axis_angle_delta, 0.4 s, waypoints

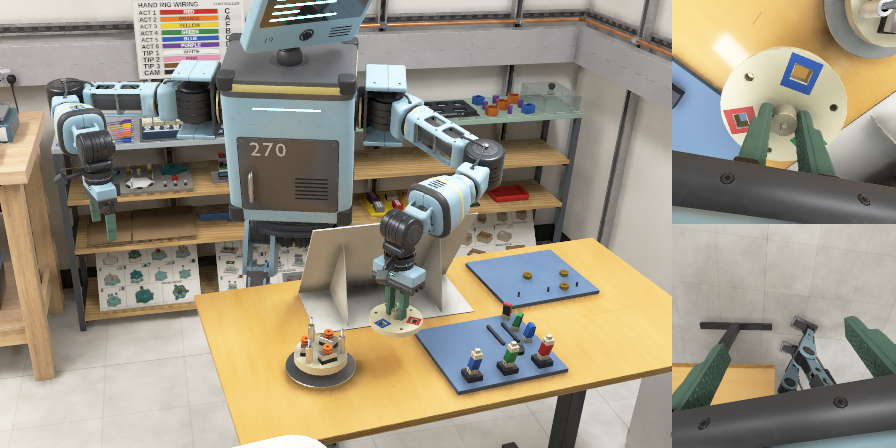R 304 -431 225, 0 -1 -100, -81 -58 1, 110. L 498 282 140, 0 0 -100, -64 -77 0, 23. Base. Camera 1931 187 1074, -89 -3 -45, -4 100 2

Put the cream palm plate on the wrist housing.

right position: 0.0 0.0 0.0
left position: 2.7 -10.6 3.3; rotation: -0.01 -0.01 -1.00 26.7; gripper: 1.4
base: 0.0 0.0 0.0
